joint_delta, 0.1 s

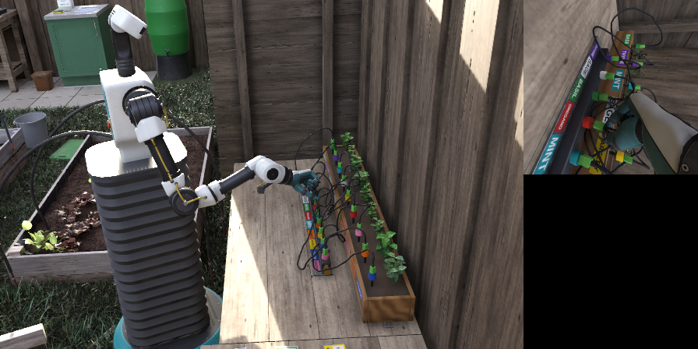R joints 7 20 102 16 -48 -58, 552 -369 89, 55 -53 -64, 70 72 0, 0, tips 15 35 125, 16 55 126, 6 44 74, -10 40 66, -21 39 60. Torso joints 420. Base. Camera -167 -1870 1066, 29 84 -47, 93 -35 -6

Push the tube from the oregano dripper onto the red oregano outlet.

R498500502500500501501t501505499i501495498m500500499l500500500 B500500500
